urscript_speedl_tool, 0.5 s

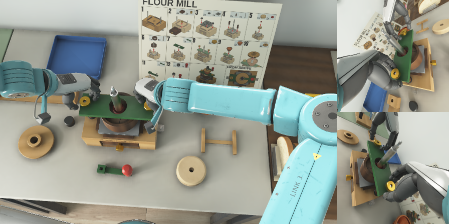R -41 748 363, 1 100 -1, -62 1 79, 42, tips 15 18 125, 24 75 126, 7 76 126. L -223 749 376, -1 100 -1, -79 -1 -61, 42, tips 15 -18 125, 24 -75 125, 6 -75 125. Base. Camera 918, 1 91 42, 100 -2 0

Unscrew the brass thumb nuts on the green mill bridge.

speedl(in_tool([-0.001, 0.001, -0.001, -0.02, 0.00, 0.99]), a=5) # right
rq_move(142) # right
set_thumb([0.000, 0.000, 0.000]) # right
set_index([0.000, 0.000, 0.000]) # right
set_middle([0.000, 0.000, 0.000]) # right
speedl(in_tool([-0.002, -0.002, -0.002, 0.01, -0.01, 0.98]), a=5) # left
rq_move(144) # left
set_thumb([0.000, 0.000, 0.000]) # left
set_index([0.000, 0.000, 0.000]) # left
set_middle([0.000, 0.000, 0.000]) # left
set_base([0.000, 0.000, 0.000])
